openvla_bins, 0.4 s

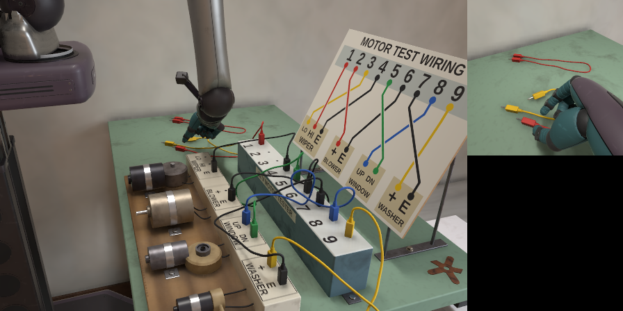R -120 -53 1123, -57 60 56, 41 -39 83, 9, tips 15 30 125, 15 64 125, 6 44 74, -10 41 66, -22 39 60. Base. Camera 489, 0 -90 -43

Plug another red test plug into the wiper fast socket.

127 133 132 130 128 132 23 128 128 128 128 128 128 128 128 128 128 128 128 128 128 128 128 128 128
